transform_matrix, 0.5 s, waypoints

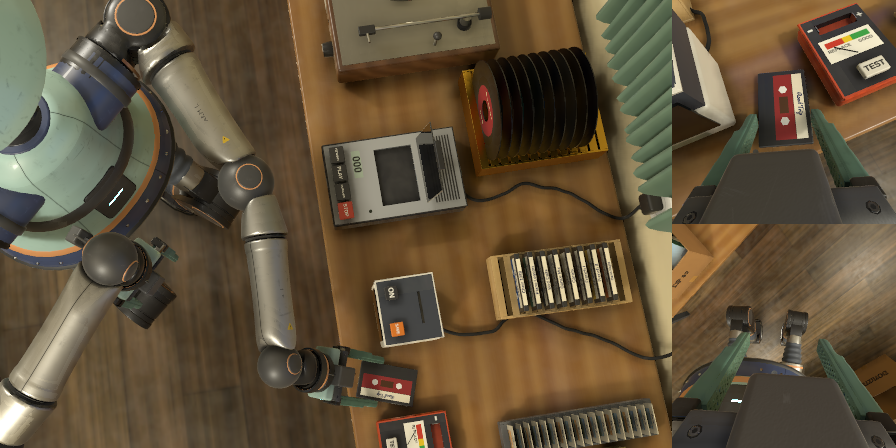R 295 -68 170, 0 0 -100, 0 -100 0, 80. L 672 10 20, 60 29 -75, 44 -90 0, 63. Camera 604 -7 1331, -11 15 -98, 81 59 0
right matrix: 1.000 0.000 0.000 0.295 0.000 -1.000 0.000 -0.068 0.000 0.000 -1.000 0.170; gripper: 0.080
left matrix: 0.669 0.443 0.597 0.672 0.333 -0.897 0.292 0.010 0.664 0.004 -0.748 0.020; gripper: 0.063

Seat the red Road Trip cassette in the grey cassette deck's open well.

left matrix: 0.672 0.435 0.599 0.668 0.327 -0.901 0.287 0.009 0.664 0.004 -0.747 0.032; gripper: 0.053
